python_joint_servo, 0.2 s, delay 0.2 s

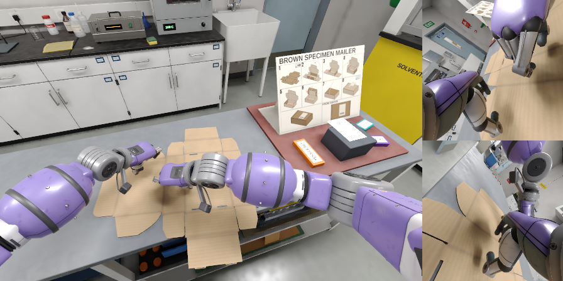R joints 57 33 -66 102 29 -43 -4, 487 -8 24, 37 -3 -93, 40 91 13, 27, tips 16 18 106, 16 76 107, 6 43 74, -10 40 66. L joints 68 30 -66 79 48 -34 -17, 599 68 25, 35 5 -94, -53 84 -15, 28, tips 16 -17 106, 16 -77 107, 6 -44 74, -10 -40 66. Torso joints 470. Base. Head -17 46. Camera 144 -24 560, 67 -21 -72, -30 -96 0
right.servo_j([1.000, 0.581, -1.156, 1.785, 0.504, -0.747, -0.072])
right.gripper.move(0.027)
right.move_thumb(0.016, 0.018, 0.106)
right.move_index(0.016, 0.076, 0.107)
right.move_middle(0.006, 0.043, 0.074)
right.move_ring(-0.010, 0.040, 0.066)
left.servo_j([1.180, 0.532, -1.147, 1.374, 0.836, -0.588, -0.288])
left.gripper.move(0.028)
left.move_thumb(0.016, -0.017, 0.106)
left.move_index(0.016, -0.077, 0.107)
left.move_middle(0.006, -0.044, 0.074)
left.move_ring(-0.010, -0.040, 0.066)
torso.move(0.470)
base.move(0.000, 0.000, 0.000)
head.move(-0.301, 0.800)

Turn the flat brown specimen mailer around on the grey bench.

right.servo_j([1.155, 0.562, -1.198, 1.519, 0.781, -0.611, -0.276])
right.move_thumb(0.016, 0.017, 0.106)
right.move_index(0.016, 0.077, 0.107)
left.servo_j([1.024, 0.733, -1.099, 1.701, 0.714, -0.626, -0.167])
left.move_middle(0.007, -0.044, 0.074)
left.move_ring(-0.009, -0.040, 0.066)
head.move(-0.300, 0.800)
